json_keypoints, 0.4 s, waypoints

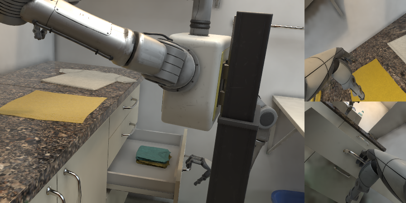R 86 -359 -20, 81 16 -57, 55 11 82, 88, tips 8 -14 131, 25 89 115, 5 91 120, -14 86 115. L 480 149 637, 0 0 -100, -97 -24 0, 104, tips 9 10 133, 25 -112 135, 6 -113 135, -11 -113 131. Base. Camera -152 1000 742, 31 -91 -28, -93 -35 8
{"right": {"points": [-10.9, -378.3, 48.2, 56.2, -365.0, -64.3, 116.2, -352.9, 24.9], "thumb": [8.2, -14.3, 131.5], "index": [24.6, 89.4, 114.9], "middle": [5.0, 90.6, 119.7], "ring": [-14.2, 86.3, 114.7]}, "left": {"points": [480.2, 149.1, 756.5, 419.9, 134.7, 636.6, 540.1, 163.9, 636.4], "thumb": [8.8, 9.9, 133.1], "index": [24.9, -112.4, 134.9], "middle": [6.5, -112.6, 135.3], "ring": [-11.4, -113.3, 131.3]}, "base": [0.0, 0.0, 0.000]}

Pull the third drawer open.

{"right": {"points": [-23.8, -378.8, 47.5, 44.2, -366.4, -64.5, 103.8, -355.5, 25.0], "thumb": [8.3, -14.4, 131.4], "index": [24.6, 88.9, 114.8], "middle": [4.9, 90.4, 119.6], "ring": [-14.8, 85.1, 114.4]}, "left": {"points": [481.4, 149.2, 756.5, 420.3, 135.6, 636.8, 540.9, 163.4, 636.1]}, "base": [0.0, 0.3, 0.000]}
